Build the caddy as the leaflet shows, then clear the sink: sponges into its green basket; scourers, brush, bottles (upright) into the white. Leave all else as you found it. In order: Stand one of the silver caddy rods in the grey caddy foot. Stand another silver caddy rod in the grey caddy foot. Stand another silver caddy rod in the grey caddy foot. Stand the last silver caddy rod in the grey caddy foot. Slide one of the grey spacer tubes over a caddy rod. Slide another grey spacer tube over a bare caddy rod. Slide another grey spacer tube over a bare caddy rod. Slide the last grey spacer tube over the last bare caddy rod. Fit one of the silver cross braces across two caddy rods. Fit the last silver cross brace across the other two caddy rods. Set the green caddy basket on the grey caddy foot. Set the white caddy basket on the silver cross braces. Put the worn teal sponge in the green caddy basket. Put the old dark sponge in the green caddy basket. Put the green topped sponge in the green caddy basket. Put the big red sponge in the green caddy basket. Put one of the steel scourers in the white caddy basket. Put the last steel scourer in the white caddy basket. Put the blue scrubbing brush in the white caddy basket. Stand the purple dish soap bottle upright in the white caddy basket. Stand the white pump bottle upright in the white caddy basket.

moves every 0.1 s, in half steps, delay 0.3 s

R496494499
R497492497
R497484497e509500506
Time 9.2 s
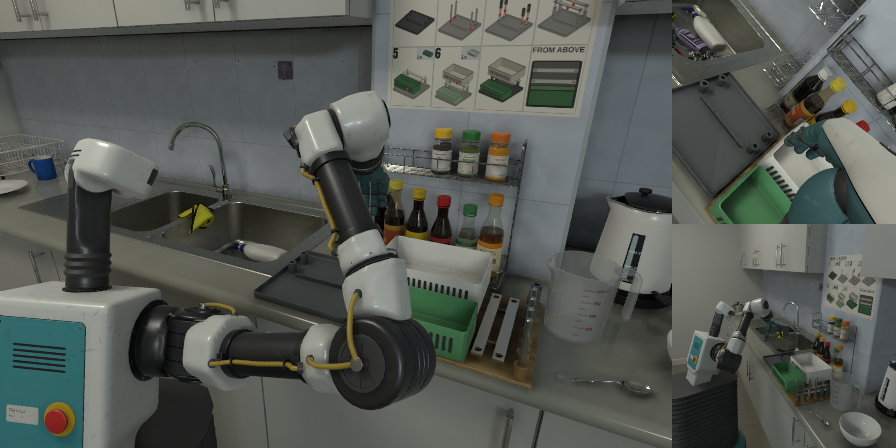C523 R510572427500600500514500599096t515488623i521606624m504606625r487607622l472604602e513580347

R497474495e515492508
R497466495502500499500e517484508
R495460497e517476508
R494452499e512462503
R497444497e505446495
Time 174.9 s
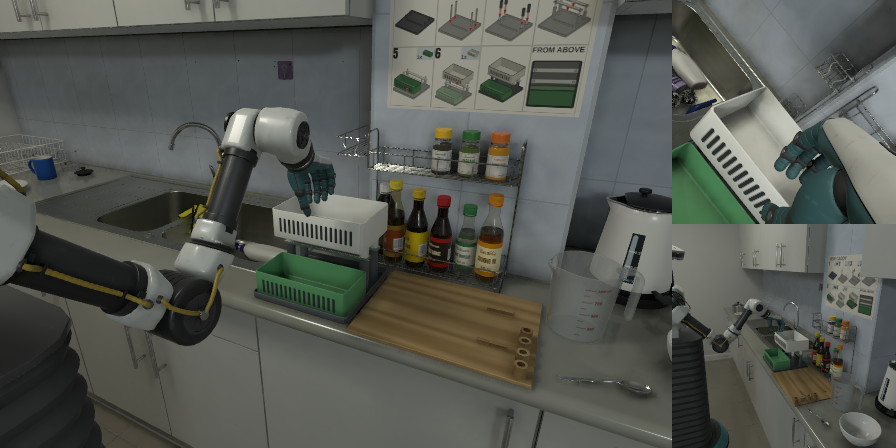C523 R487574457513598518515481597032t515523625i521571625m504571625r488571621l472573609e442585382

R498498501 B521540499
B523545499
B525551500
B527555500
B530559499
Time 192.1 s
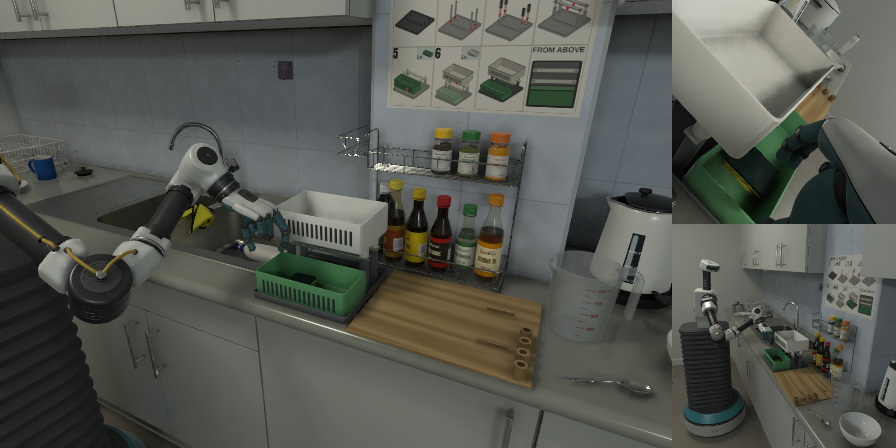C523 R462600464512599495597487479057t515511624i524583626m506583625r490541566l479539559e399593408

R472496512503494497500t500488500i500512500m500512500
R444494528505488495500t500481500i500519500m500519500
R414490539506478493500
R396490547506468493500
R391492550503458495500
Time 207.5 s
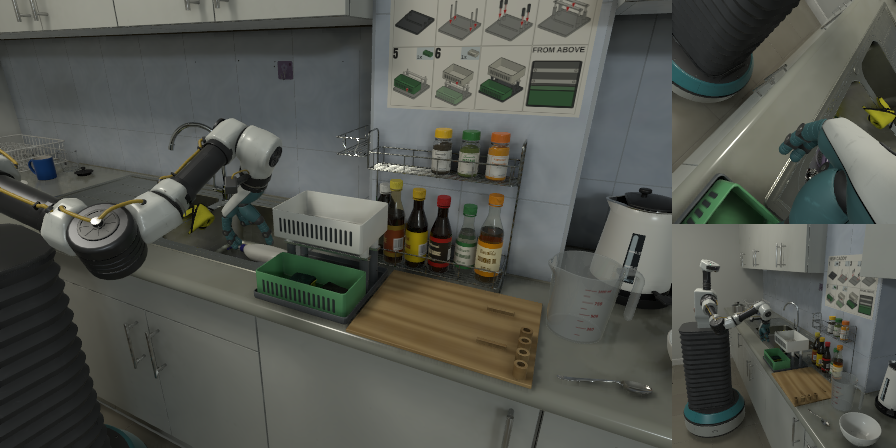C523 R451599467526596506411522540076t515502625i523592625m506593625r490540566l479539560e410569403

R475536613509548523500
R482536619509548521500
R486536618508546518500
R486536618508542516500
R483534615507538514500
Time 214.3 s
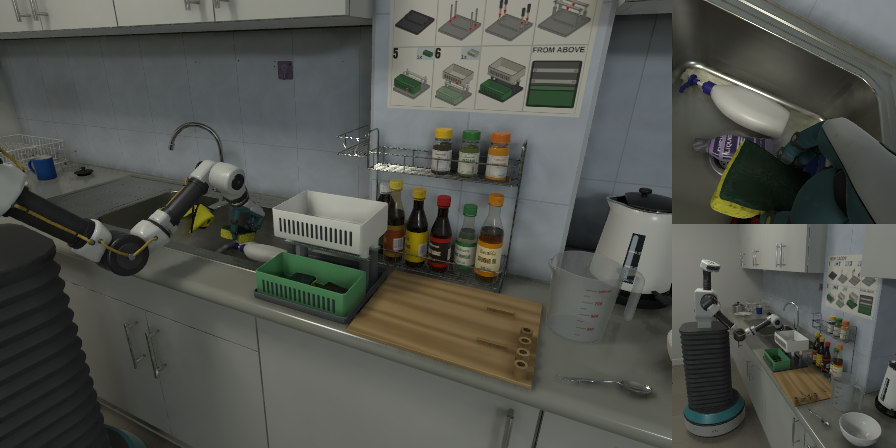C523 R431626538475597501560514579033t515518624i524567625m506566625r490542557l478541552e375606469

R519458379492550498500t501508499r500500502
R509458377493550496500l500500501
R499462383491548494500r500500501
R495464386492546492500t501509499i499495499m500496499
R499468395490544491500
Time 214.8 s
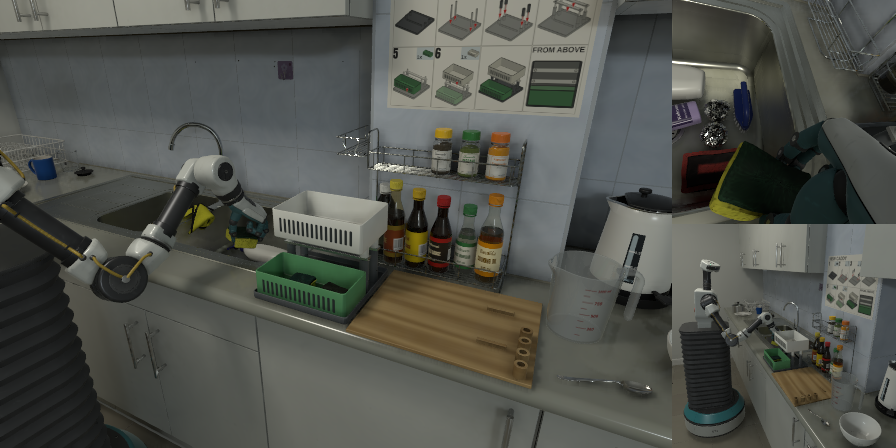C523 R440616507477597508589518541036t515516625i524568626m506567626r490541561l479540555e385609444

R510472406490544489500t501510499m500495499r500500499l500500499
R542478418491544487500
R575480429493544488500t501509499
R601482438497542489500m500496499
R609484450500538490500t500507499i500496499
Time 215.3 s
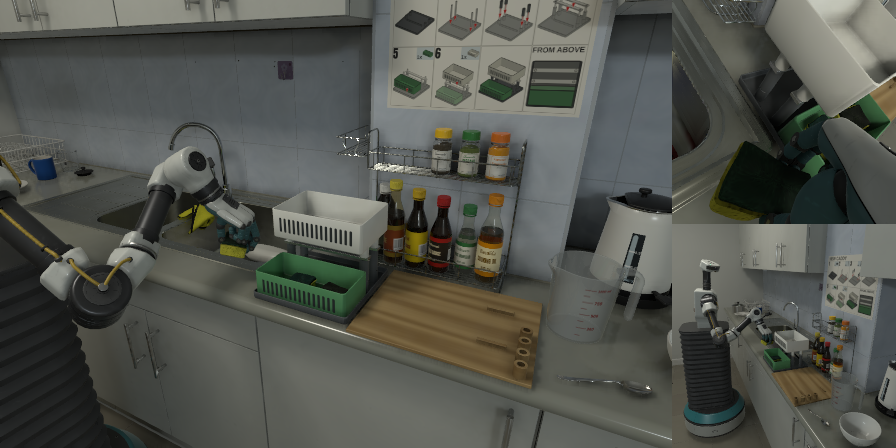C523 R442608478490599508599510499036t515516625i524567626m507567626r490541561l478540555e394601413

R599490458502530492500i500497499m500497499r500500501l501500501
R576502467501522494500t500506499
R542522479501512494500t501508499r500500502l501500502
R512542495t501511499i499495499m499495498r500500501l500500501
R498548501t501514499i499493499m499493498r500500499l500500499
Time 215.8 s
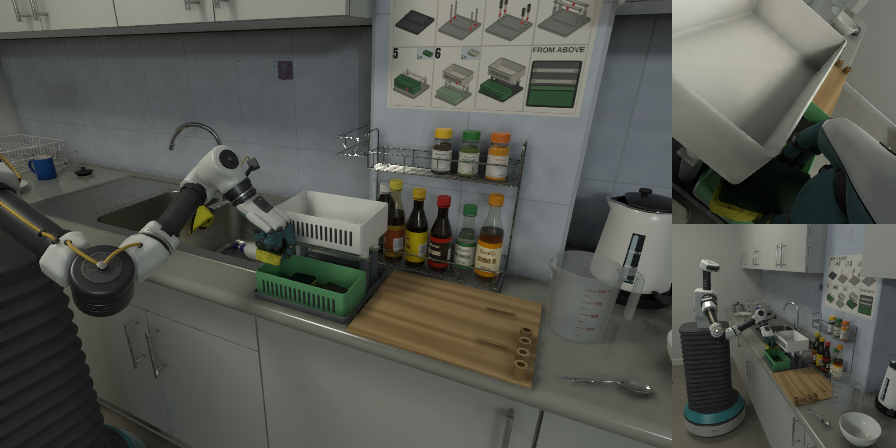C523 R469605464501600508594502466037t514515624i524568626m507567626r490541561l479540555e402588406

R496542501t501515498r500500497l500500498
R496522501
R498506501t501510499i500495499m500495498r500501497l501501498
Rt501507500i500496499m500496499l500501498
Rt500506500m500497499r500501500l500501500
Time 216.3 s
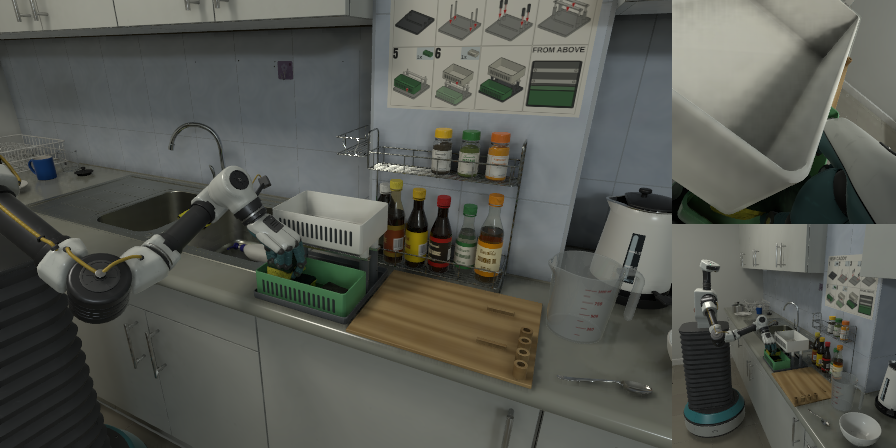C523 R472615462503600509593501463033t515518624i524566626m506566626r490541560l478540555e399592407

Rt500506499i499497499r500500502l500500501
Rr500499503l501499502
Rt501506499i500498499m500498499r500500502l500500502
Rt501501500i500506500m500507500r500499503l500500502
Rt501495500i500515500m500515499r500499505l500500503
Rt500493500i500516500m500516499r500498504l500500502
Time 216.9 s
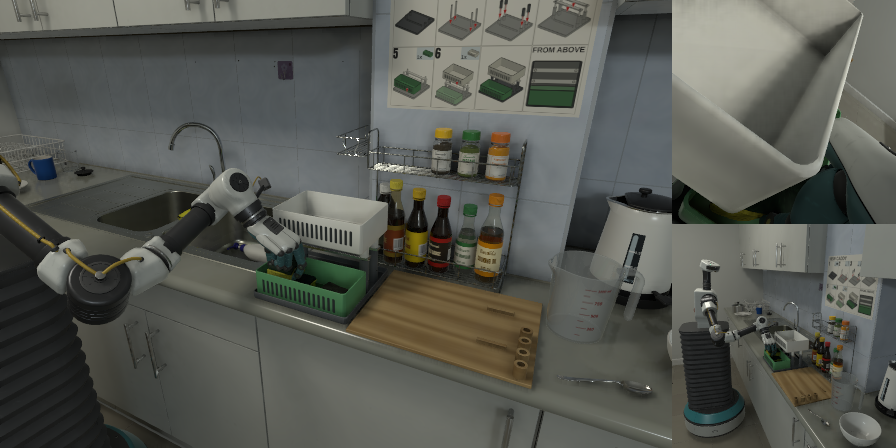C523 R472616462503600509593501463036t514516625i524567626m506567626r490542560l479541554e398593407

Rt500494500i500513499m499513499r500500502l500500502
Rt500496499i500508499m499508499r500500501
Rt500499500i500502500m500502500l500499501
Ri500499500m500499500
R498482500t500501500l501499501
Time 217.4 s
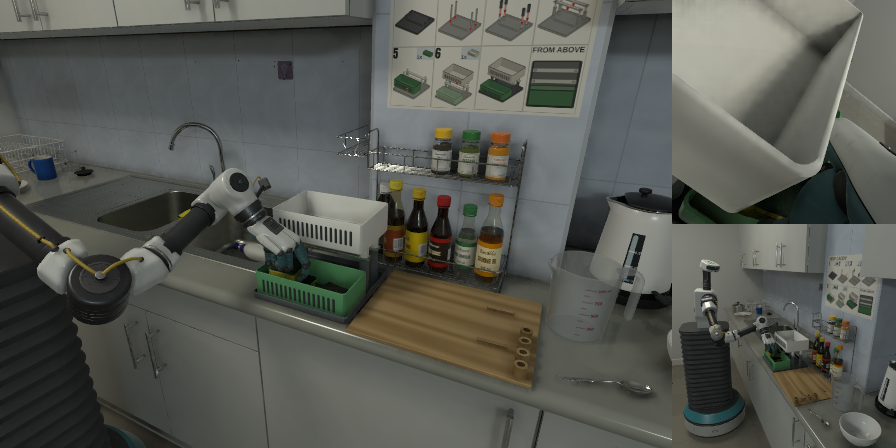C523 R472616462503600509593501463061t515508625i524585626m506585626r490540565l478540558e398593407

R497454497
R487438501499500498500i500499500m500499500
R473442510498498493500
R451464523495496486500
R428494536497496479500
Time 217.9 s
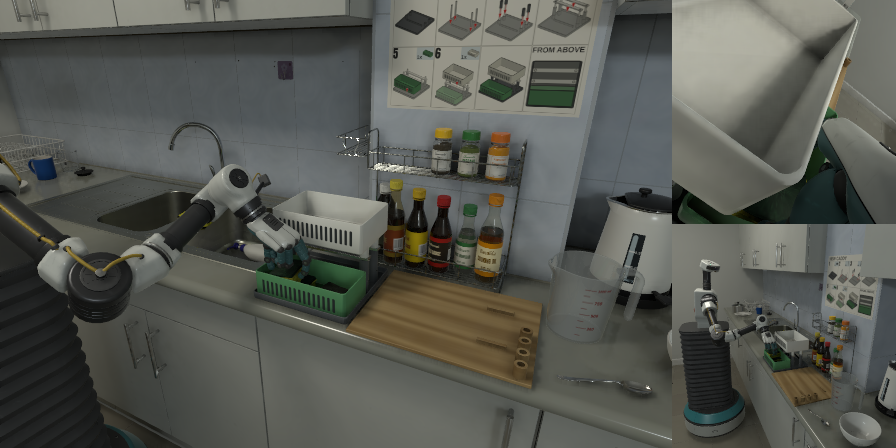C523 R472612462503600509593501463064t515508624i524586625m506587625r490540566l479539559e400591406

R413512537502498476500
R407514529506502475500
R409512519510508476500
R409512509513512479500
R412514499516512483500
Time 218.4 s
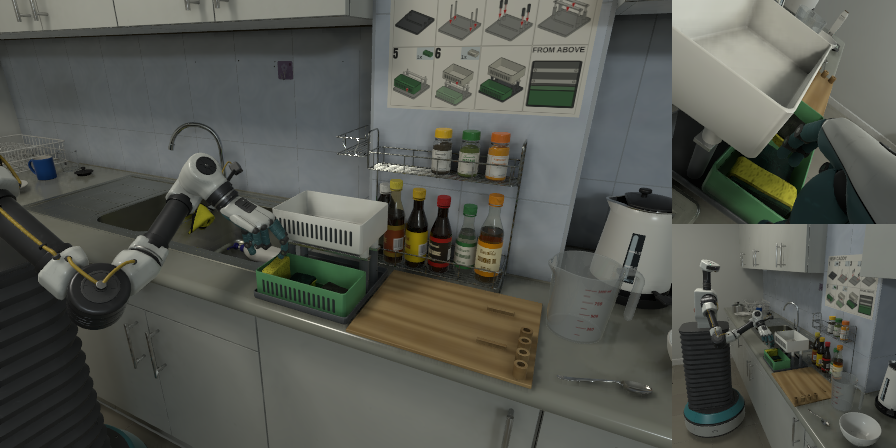C523 R459606468517598508593487465063t515508624i524586625m506586625r490540566l479539559e393601411

R413520494518514486500
R415528488514516493500
R413538485512516503500
R423536486510512511500
R437530487505510514500
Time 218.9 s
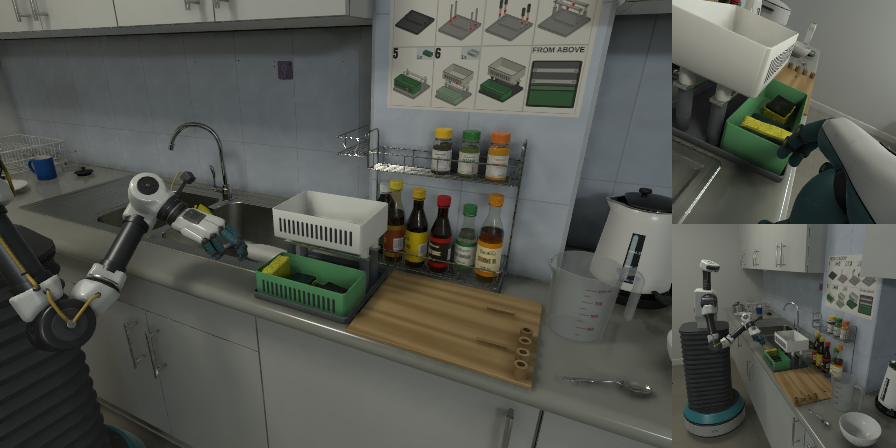C523 R436610470536592517585475454063t515508624i524586625m506586625r490540566l479539559e366621418

R461516493502506511500
R482506498501502506500
hold
hold
hold
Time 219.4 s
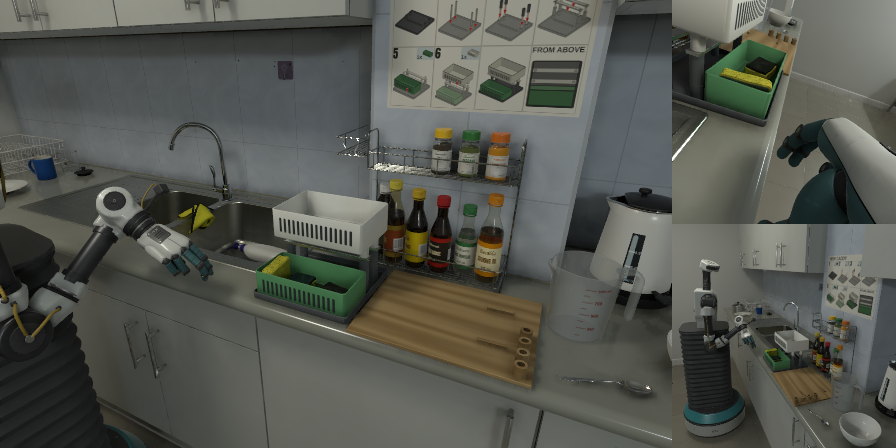C523 R418618466532592520581484443063t515508624i524586625m506586625r490540566l479539559e342627423

hold
hold
R497498503
hold
hold
hold
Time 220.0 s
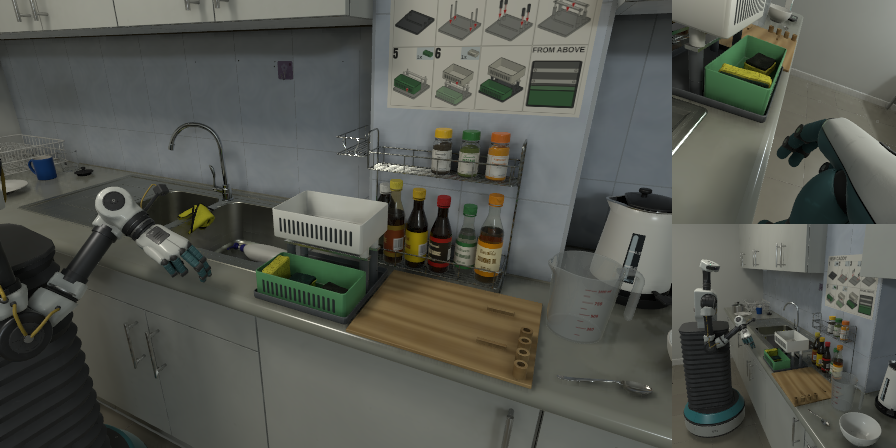C523 R417618466531593520581485443063t515508624i524586625m506586625r490540566l479539559e342627423

B500499502
B499497508
B497494516
B496491525
B494488534
B493485542
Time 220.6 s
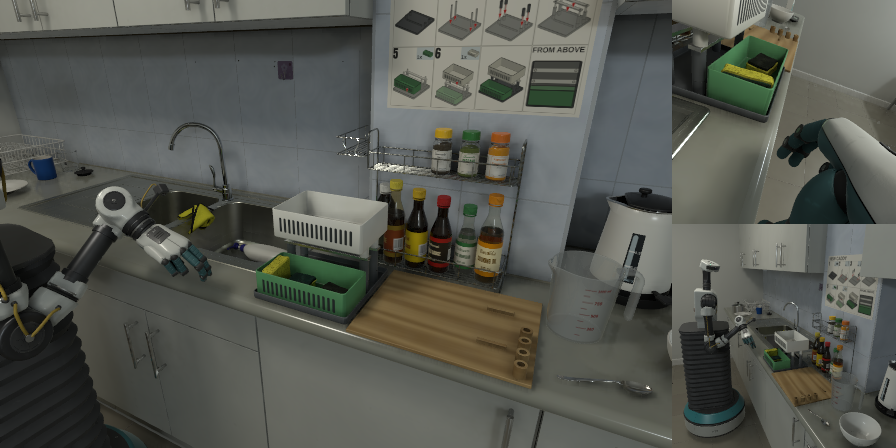C523 R417618468531593520581485444063t515508624i524586625m506586625r490540566l479539559e342627423

B492483550
B492480556
B491477562
B490476568
B489474574
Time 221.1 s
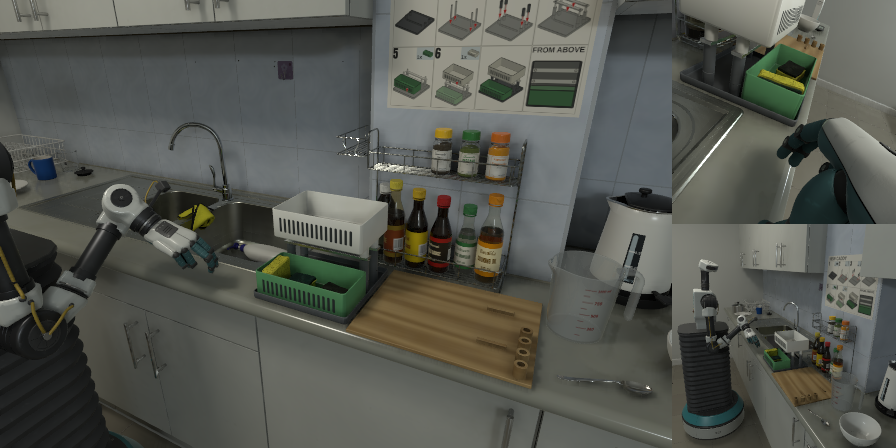C523 R418618478528593524588485456063t515508624i524586625m506586625r490540566l479539559e350627424

B489472577
B488471579
B488471581
B488470583
B489471581
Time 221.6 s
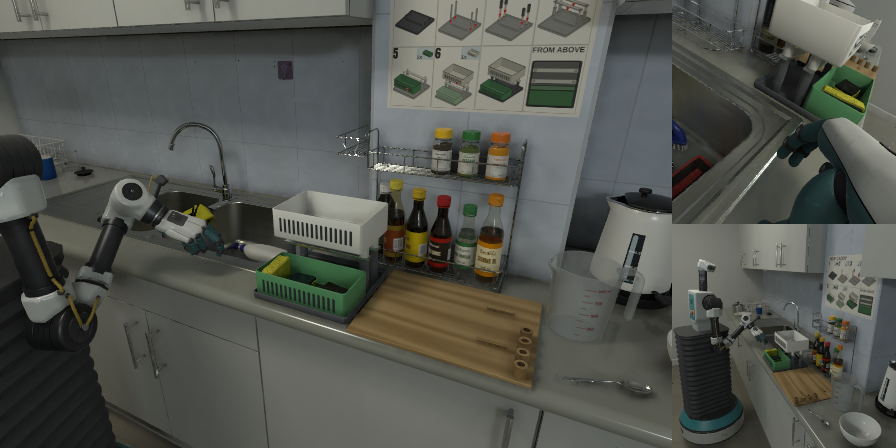C523 R415618497521593531597485480063t515508624i524586625m506586625r490540566l479539559e364627428

B489471581
B489472579
B488472577
B489474571
B490476566
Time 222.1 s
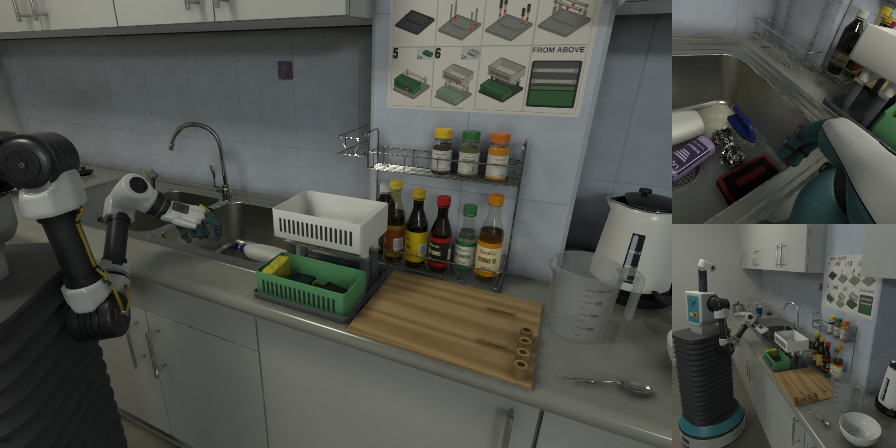C523 R406618519510593535598485510063t515508624i524586625m506586625r490540566l479539559e377627437

B491478562
B492481555
B493483549
B494485541
B495488532
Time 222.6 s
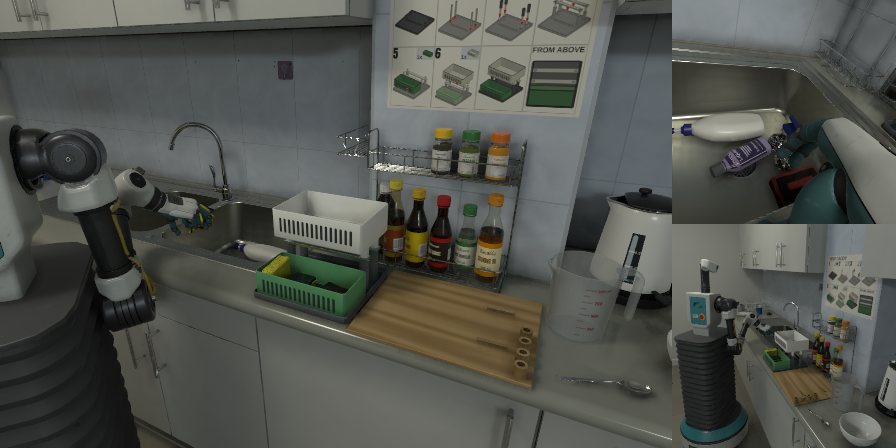C523 R393618534501593537592485536063t515508624i524586625m506586625r490540566l479539559e387627447

B496492524
B497495516
hold
hold
hold
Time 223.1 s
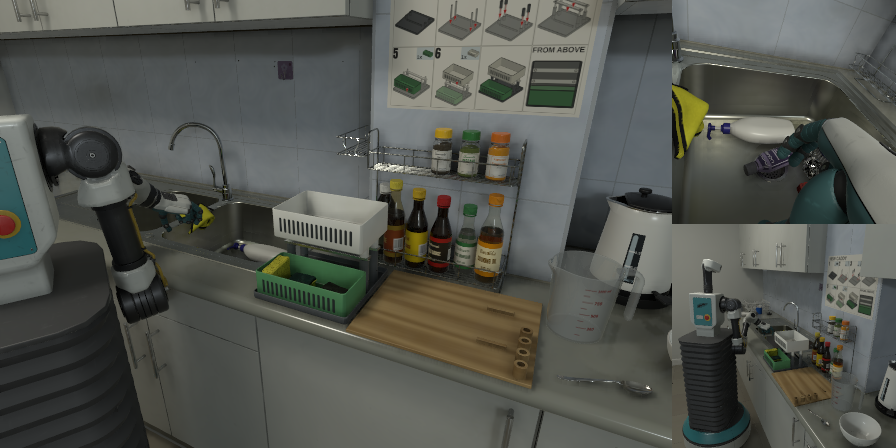C523 R385619541495593537586485549063t515508624i524586625m506586625r490540566l479539559e391627454

hold
hold
Rt500499500i500502500
Rt500490500i500513498m500507499r499500503l500500501
Rt500475496i499528492m500517497r498505523l500499514
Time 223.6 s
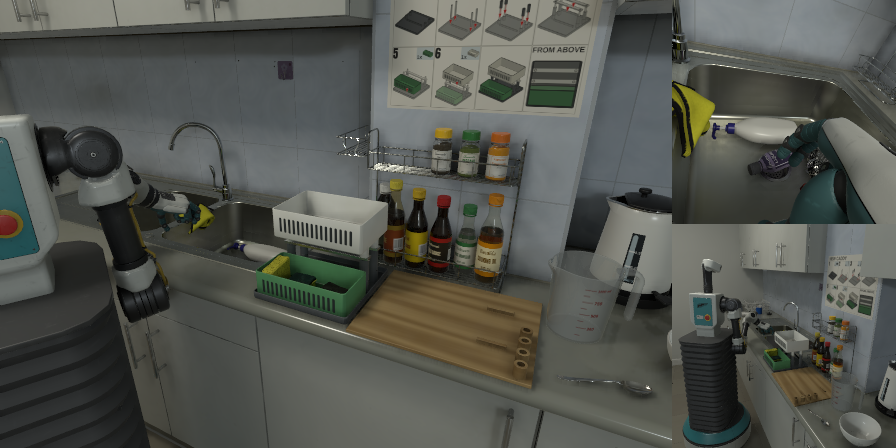C523 R383618542495593537585485550063t515508624i524586625m506586625r490540566l479539559e391627455

Rt500464488i497532488m499534489r496539547l497516538
Rt499468485i497528486m498534486r498581538l493557541
Rt500479485i498519488r499584513l489584511
Rm499513491l493565491
Rm500506496l498530482
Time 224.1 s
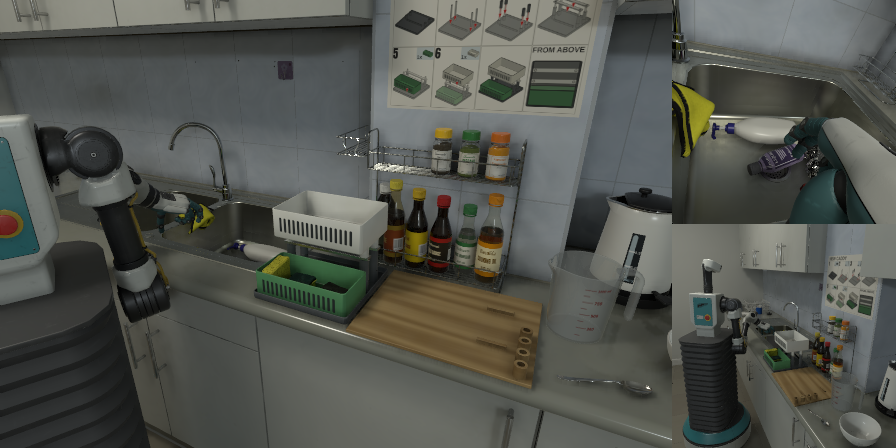C523 R384618542495593537585485550096t515485621i523611619m506604622r489546592l479539576e391627455

Rr500506497l501507492
R502500500503502505500t500503503i500499500r500497503l501503497
R509508506511504515500t500503502i500498501m500499500r500496504
R517516508517506525500t500502502i500497503m500496503
R519520509520510536500i500500501m500499500
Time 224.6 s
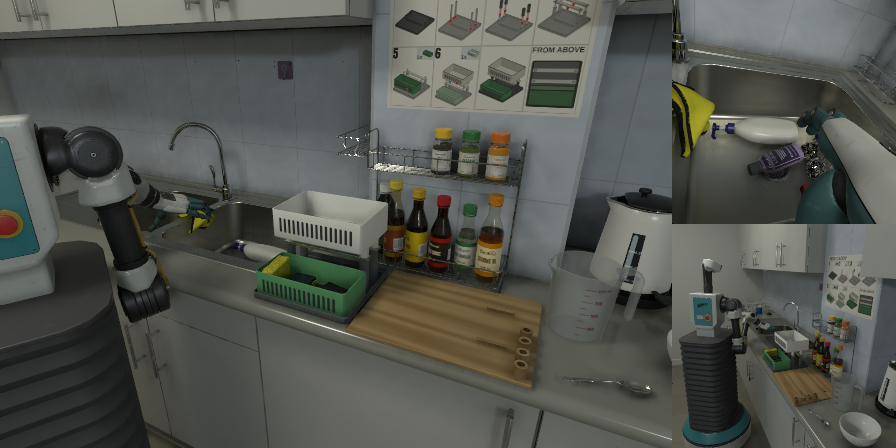C523 R384618542495593537585485550096t515464606i521630607m504630608r488630605l470619591e391627455

R517522508517516541500t500503503i500499501m500499501
R515524508510522544500t500501501
R521532513503528538500t500503502i500497502m500499502
R537546527495538528500t500499500i500498502m500497503
R555560536482542514500t500502501i500499500m499500500
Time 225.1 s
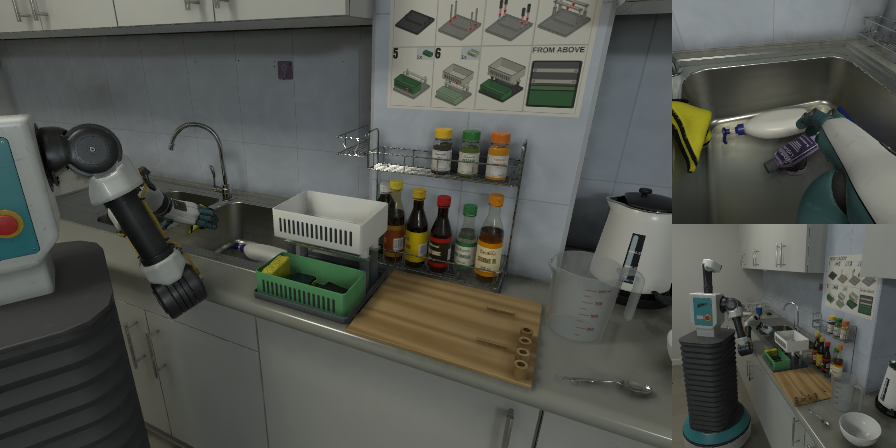C523 R387623545476583550591501542096t515467609i521628609m504628609r488626609l470621588e416621452

R570570535469538501500t500499500i500499501m500498501
R579574523457530492500t500502501
R583574504447524489500t500505503i500497502m500498501
R586568486442520492500t500499500i500500501m500500501
R583558471443520497500t500498499
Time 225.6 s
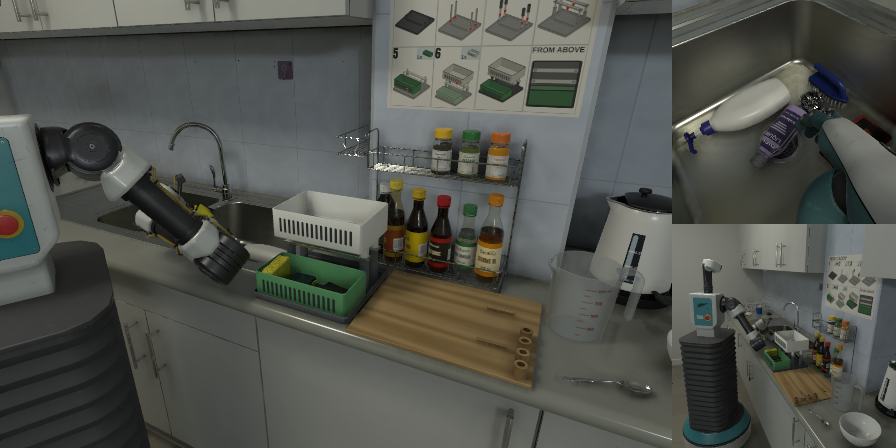C523 R399638552476583550597522509096t515469611i521625610m504627611r488626609l470621588e436607465

R578544457445522499500
R574530448446524501500
R571518443450526502500
R562508441456528504500
R547508450466524504500
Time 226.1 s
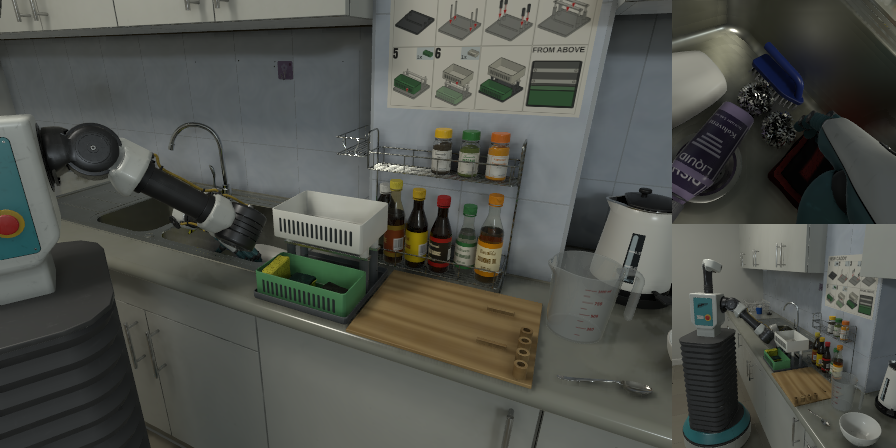C523 R423656546487599507597514479096t515469611i521625612m504626613r488626609l470621588e444593478

R525520471481514504500
R508524485491506502500
R498512493
hold
hold
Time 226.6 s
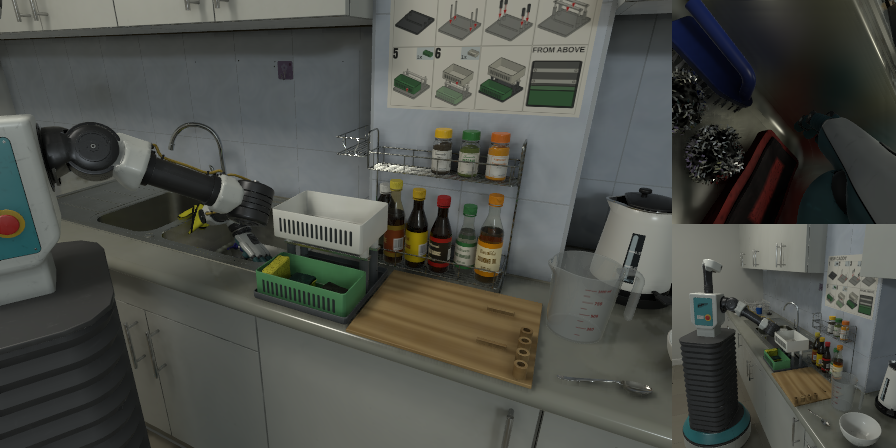C523 R437661532482596477589506455096t515469611i521625612m504626613r488626609l470621588e449584483

hold
R498506501503504497500
R497516505506508493500
R497524505505508495500
R497530503505504497500
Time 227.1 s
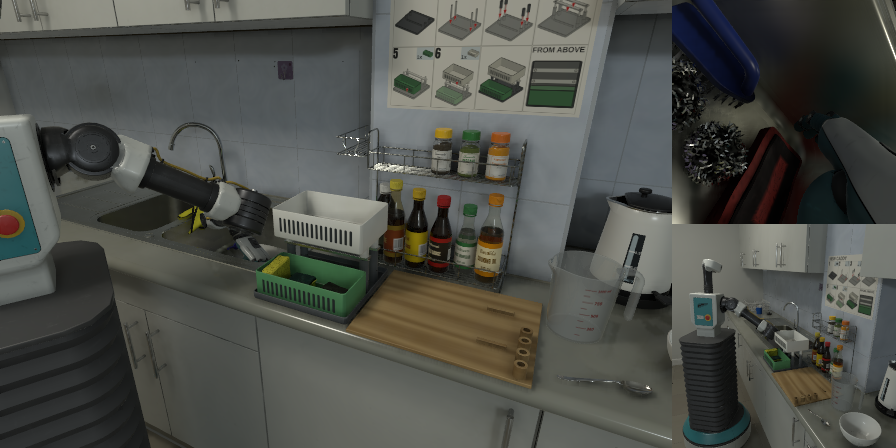C523 R437663532482595476589506454096t515469611i521625612m504626613r488626609l470621588e447587482

R498530500503502497500
R496526499
hold
R498502500
hold
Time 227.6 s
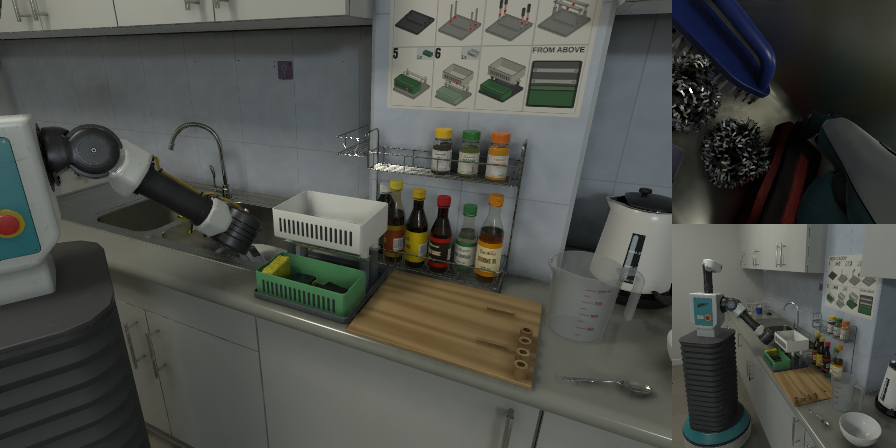C523 R437671533484597480587504450096t515469611i521625612m504626613r488626609l470621588e440598479

hold
R500494498t500504503i500492506m500493505r500494505l501494506
R500492500t500510507i500486510m500487509r500488509l501489510
R500492500t500512507m500487508r500487509l501489510
R498492500t500509505m500494503r500494504l501496504
R498492500m500496502r500496502l501497502
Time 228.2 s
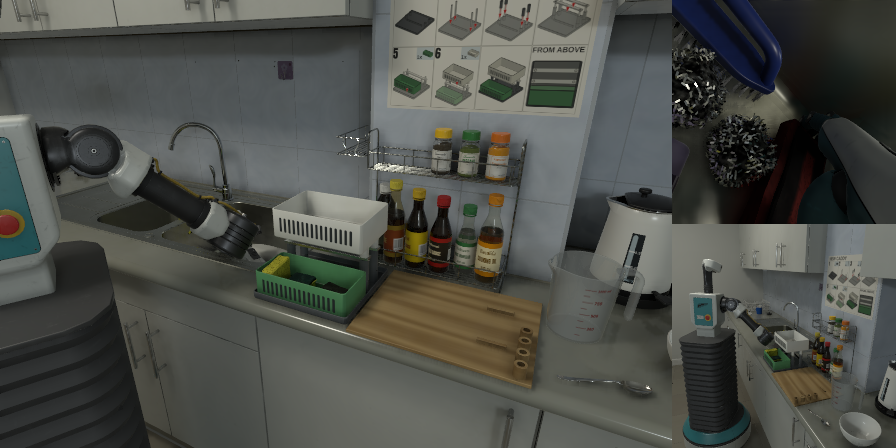C523 R437672533484597480587504450096t515469612i521624613m504625614r488625610l471620589e438600479

R500492500t500505503m500497502
R500492500t500501501i500492503m500499501r500491504l500494504
R500492500t500502500i500488505m500496502r500490503l499495503
Rt500509502i500485505m500492502r500489503l499494503
Rt500509503i500489504m500493503
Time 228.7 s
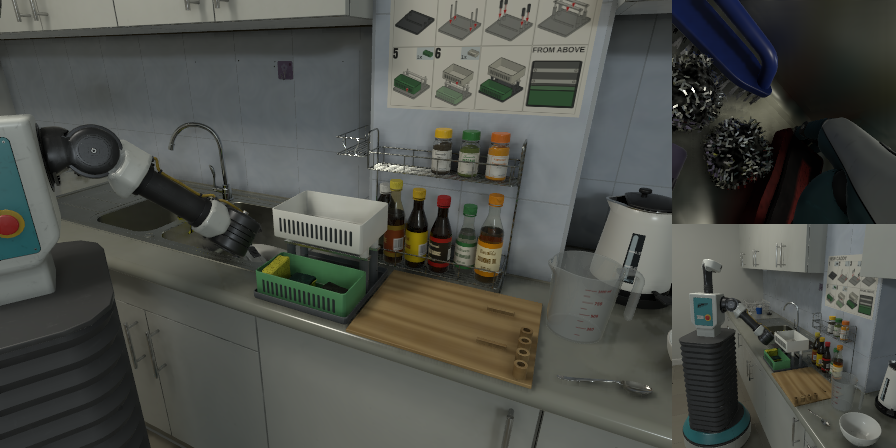C523 R437671533484597480587504450096t515479618i521613621m504613622r488613618l473607600e439599479

Rt499505502i500493502m500497501
Rm500499501r500495500l500501499
Rt499500500r500495500
Rm500499501r500495500l499502499
hold
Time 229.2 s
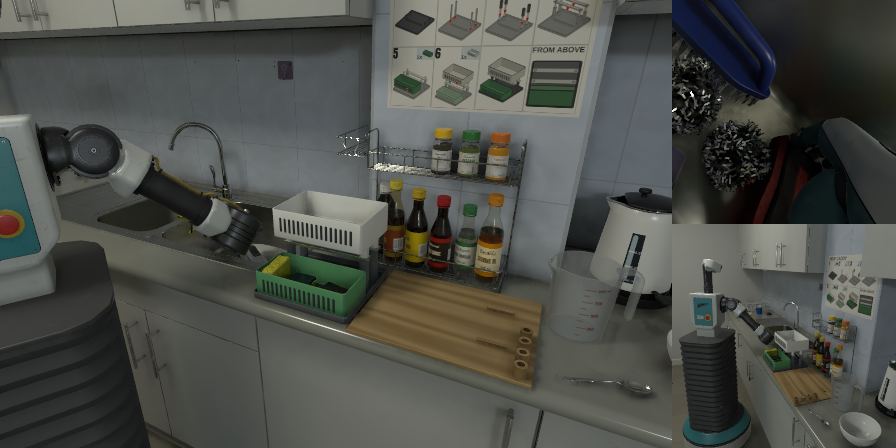C523 R437670533484597480587504450096t516483620i521602625m504606625r488604621l473597606e440598480

Rt500501500i501500499
hold
hold
Rt499502501
Ri500501499
Rt499502501
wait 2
R498472500
R498446501
R493436513503496503500
R481436526507492506500
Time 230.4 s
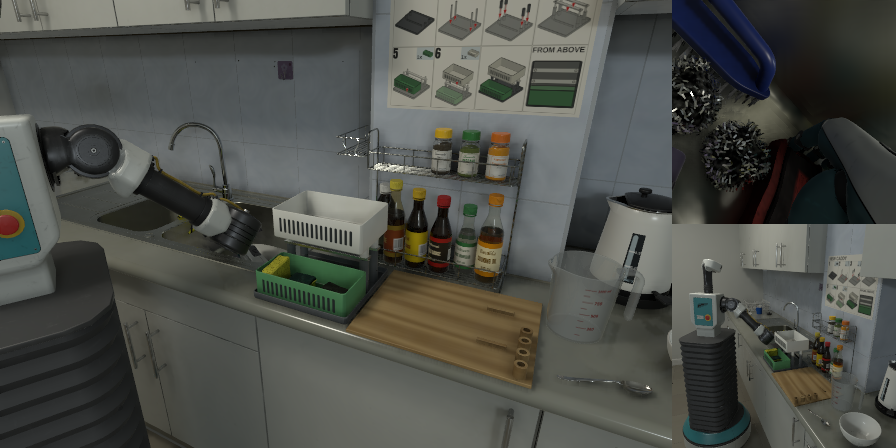C523 R437670533484597480587504450096t516478618i520599626m504605625r487600621l473595607e440598480

R465434551512486509500
R449432574518480512500
R439430584521476515500
R435428583523476516500
R432428576525476516500
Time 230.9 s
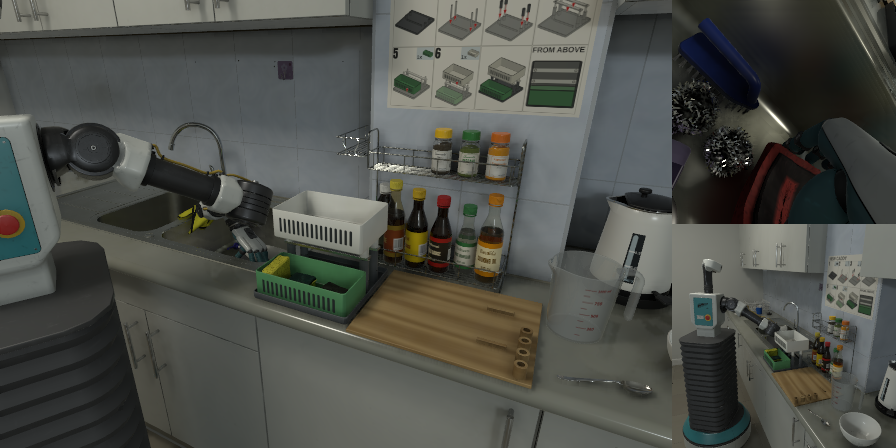C523 R433655540482597485589510456096t515478618i521598627m504605625r487599621l472596607e448582486

R427426573527476517500
R424424566527478517500
R421422561526478519500
R419420557528478519500
R416422550531478518500
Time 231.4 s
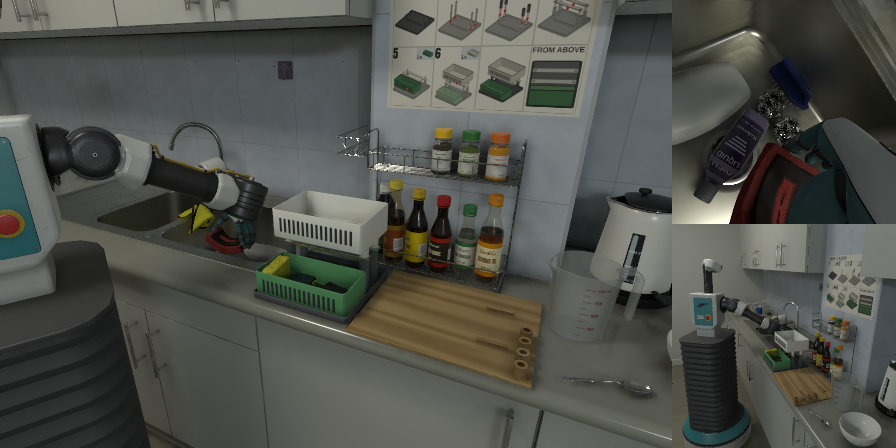C523 R415637562469595500593530481096t515478618i521597627m504605625r487599621l472596607e443583494

R412422543533478518500
R409422536534482521500
R405424527536484523500
R399428517539486526500
R397436502542490531500
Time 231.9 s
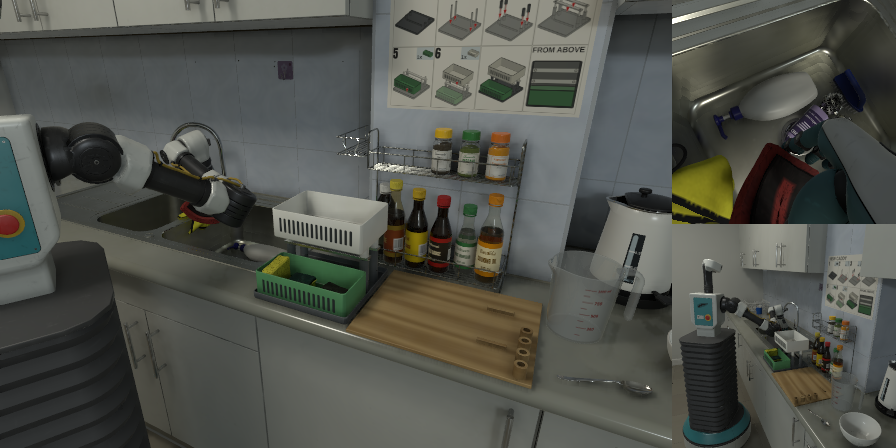C523 R393616577453586516588546510096t515478618i521597627m504605625r487599621l472596606e433589501

R402446487542496533500
R424466475532500528500
R449484471521500524500
R474494481511500515500
hold
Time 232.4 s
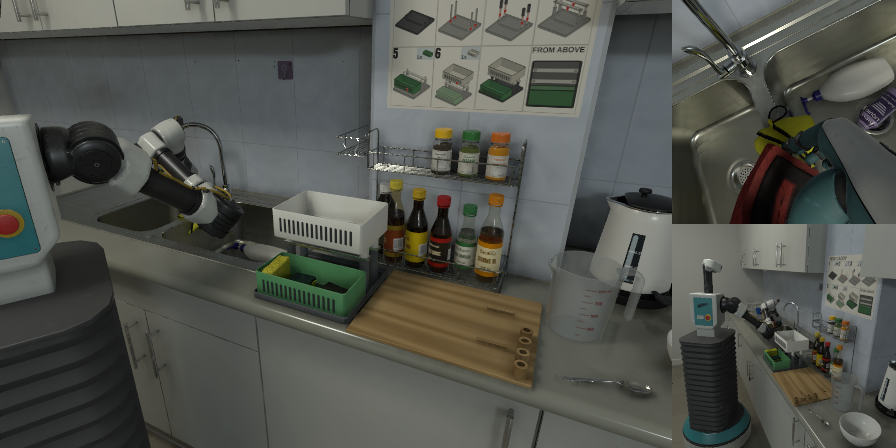C523 R366598581431562537573557538096t515478618i521597627m504605625r487599621l472596606e424598501

R497498497
hold
hold
hold
B500501498
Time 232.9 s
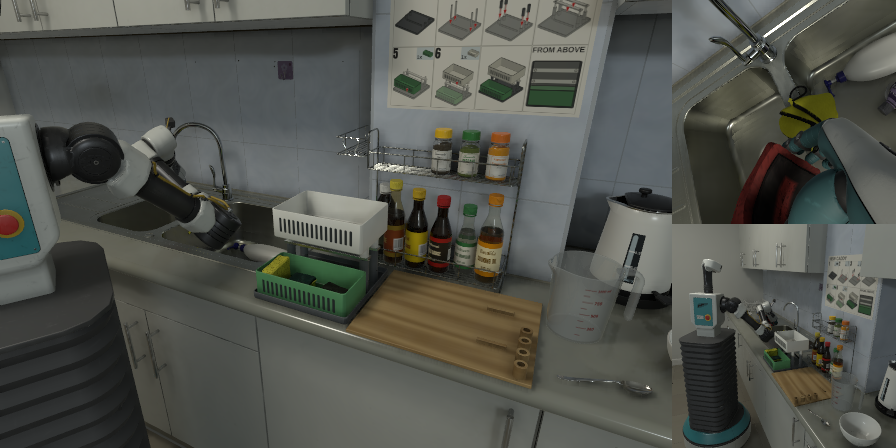C523 R359596578425550543566561543096t515478618i521597627m504605625r487599621l472597606e424601496

B500503492
B501505482
B501508472
B501511463
B502514455
B502517447
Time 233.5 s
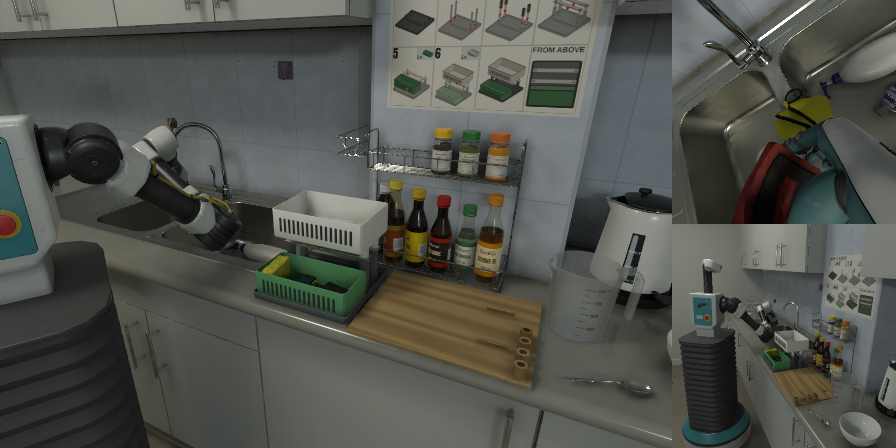C523 R362596577426550545567561541096t515478618i521597627m504605625r487599621l472597606e424602494

B502519440
B503520433
B504522429
B504523424
B504524422
